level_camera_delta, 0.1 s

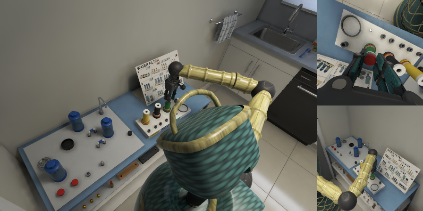R 168 825 840, 0 100 0, -68 0 -73, 29. Camera 986, 8 73 67, 99 -11 0

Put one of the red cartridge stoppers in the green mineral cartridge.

R500501499500500500517
